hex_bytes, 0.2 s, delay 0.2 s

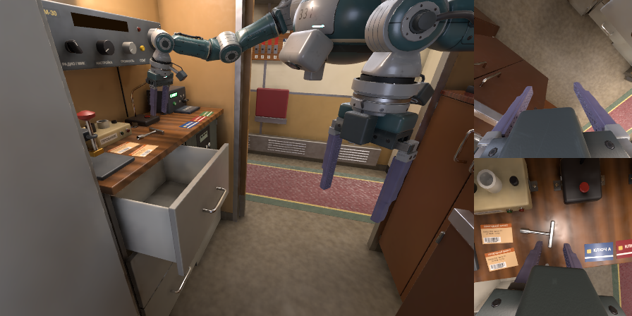R -280 201 782, -23 97 12, 46 0 89, 40. L 180 200 277, 0 100 0, -49 0 87, 80. Camera 1090, 1 44 90, 100 -2 0

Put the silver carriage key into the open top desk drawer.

7D97FF88E800800800800801803888800800800000
